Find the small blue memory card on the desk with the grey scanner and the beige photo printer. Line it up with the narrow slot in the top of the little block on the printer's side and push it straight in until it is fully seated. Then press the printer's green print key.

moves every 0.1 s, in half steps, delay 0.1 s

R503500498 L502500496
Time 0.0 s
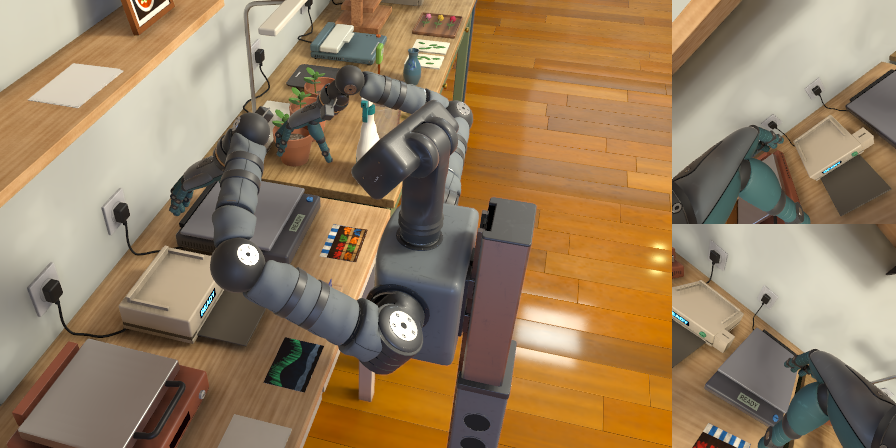C539 R481726597500600500404500528096t515488623i521606624m504606625r487607622l472604602e566703597 L441706519500600500596500472096t515512623i521394624m504394625r487393622l472396602e465679447

R503496498 L502496496
R503486498e500486500 L500488497e500490503
R502474496e498474501 L502476499e500476503
R502466496e498464501 L502464496e500466503
R503458498e500454497 L502456496e501462504
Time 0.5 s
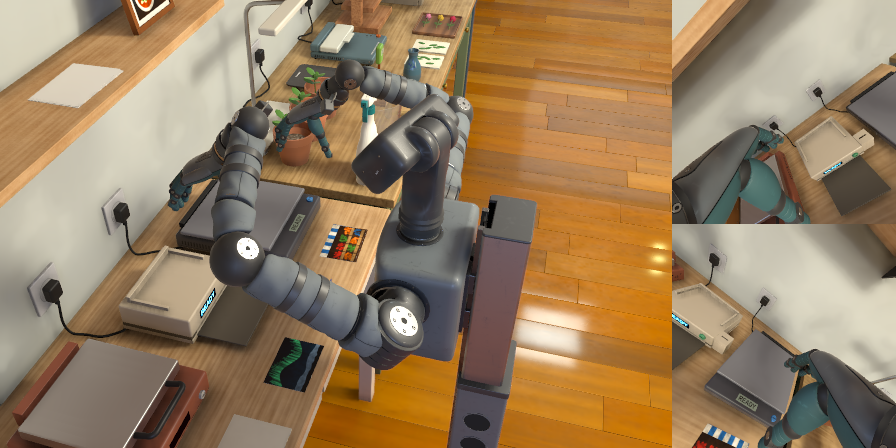C539 R481722597500600500404500528096t515488623i521606624m504606625r487607622l472604602e566700597 L441702519500600500596500472096t515512623i521394624m504394625r487393622l472396602e466676447

R503450498e502444496 L502450496e502460506
R503454498e500450497 L503454498e501460504
R500460497e498460501 L502460499e500460503
R500458497e498458501 L502460499e500460503
R503458498e500456500 L502458496e500460503
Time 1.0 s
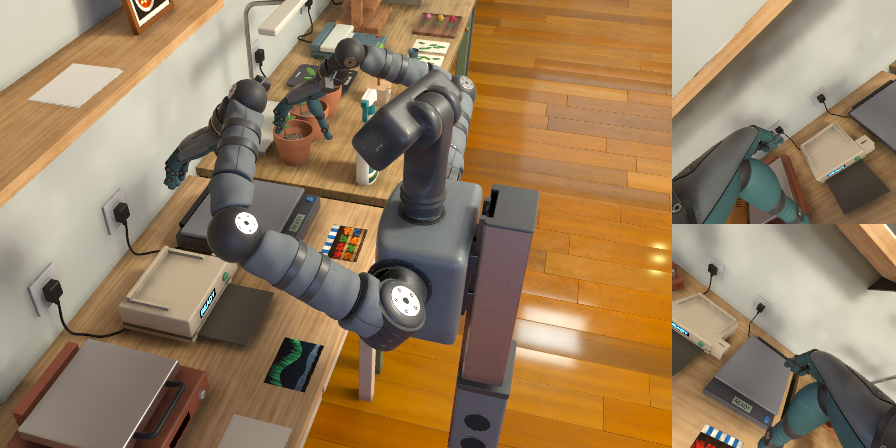C539 R481710597500600500404500528096t515488623i521606624m504606625r487607622l472604602e566688596 L441689519500600500596500472096t515512623i521394624m504394625r487393622l472396602e466664447

R503458498e500456500 L502458496e500460503
R502458496e500456500 L502458496e500460503
R502458496e500456500 L502458496e500460503
R503458498e500458500 L500460497e500462503
R503460498e500460500 L500460497e500462503
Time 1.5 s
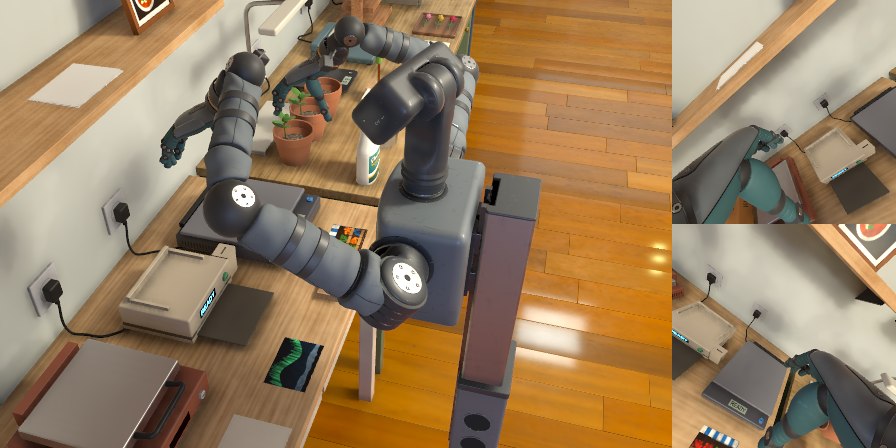C539 R481698597500600500404500528096t515488623i521606624m504606625r487607622l472604602e566676596 L441678519500600500596500472096t515512623i521394624m504394625r487393622l472396602e466653447

R503462498e498462501 L503462498e498464504
R502462496e498460501 L503462498e498462504
R502458496e498458501 L502460496e500460503
R503458498e500458500 L502460496e500460503
R503462498e500462500 L502462496e498462501
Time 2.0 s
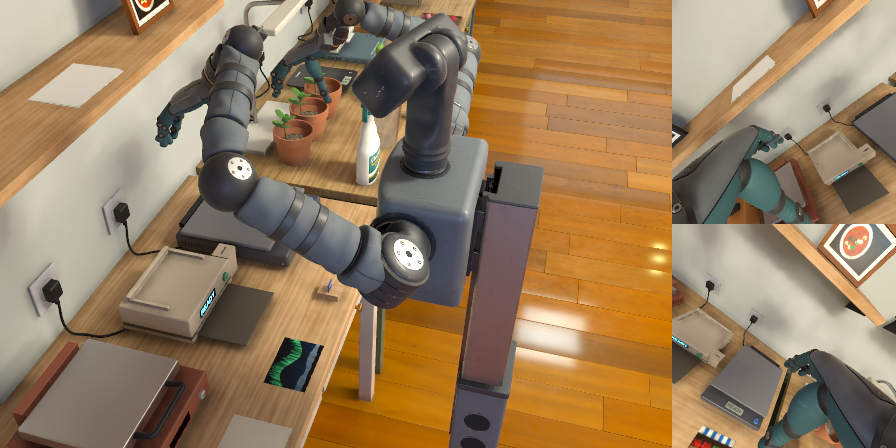C539 R481687597500600500404500528096t515488623i521606624m504606625r487607622l472604602e566665596 L441667519500600500596500472096t515512623i521394624m504394625r487393622l472396602e466641447

R503470498e498470504 L502470496e496466501
R503480498e498482504 L502480496e496476501
L500492497
hold
hold
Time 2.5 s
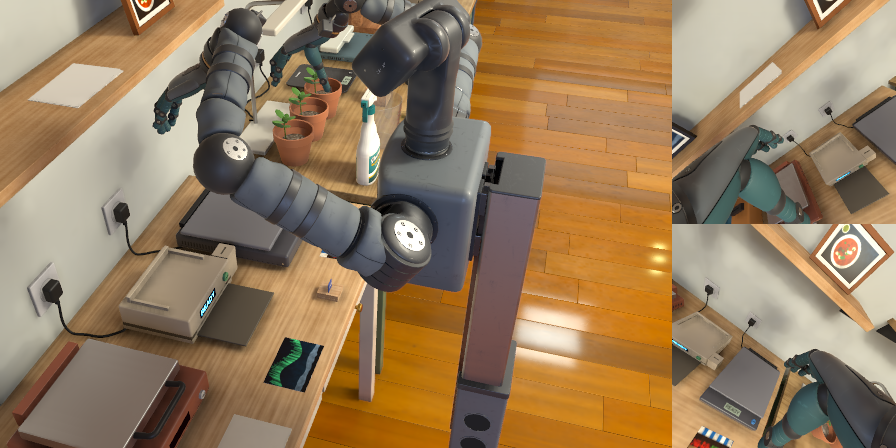C539 R481682598500600500404500528096t515488623i521606624m504606625r487607622l472604602e566659597 L441661519500600500596500472096t515512623i521394624m504394625r487393622l472396602e465634447

hold
hold
hold
Rr500499500 L502498496
Ri501500500m501500500r500480501l501492504
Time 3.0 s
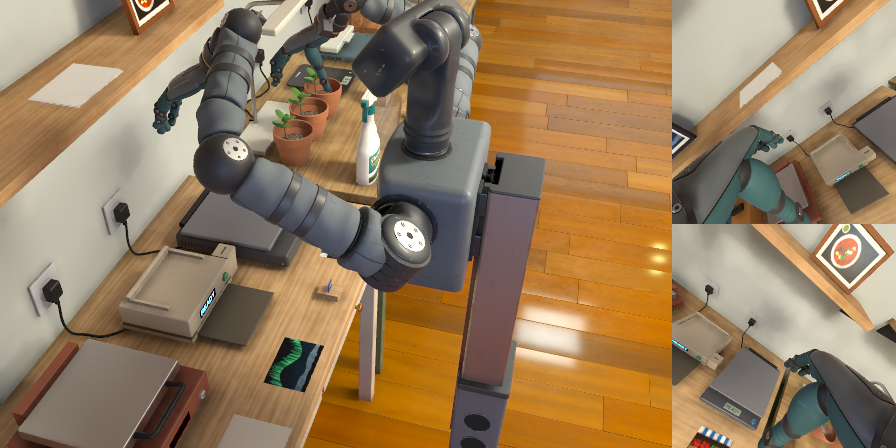C539 R481681598500600500404500528096t515488623i521606624m504606625r487607622l472604602e566659597 L441661519500600500596500472096t515512623i521394624m504394625r487393622l472396602e465634447

Ri502500500m502500500r501448487l503463506
Ri502500500r502437457l507439486
Rr502458447l506447460
Rr502486461l505473456
Rr501499487l501496474
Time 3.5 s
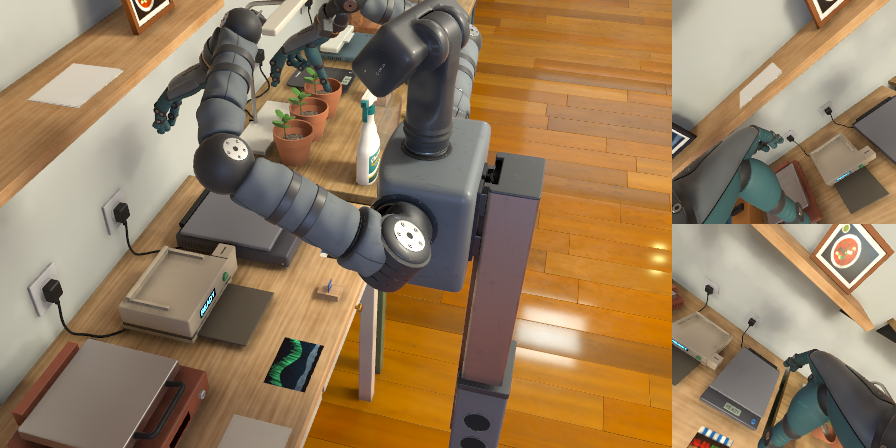C539 R481681598500600500404500528096t515488623i523606624m506606625r489540576l479539579e566659597 L441661519500600500596500472096t515512623i521394624m504394625r487393622l472396602e465634447

Rr500500498l500500491
R504502495t500502501i500494501m500497500r500500497l500501494
R501512492t500508501i500489501m500492500
R498526487t500511501i501486501m500488500
R496540481t500512501i501488500m500488500e478570514
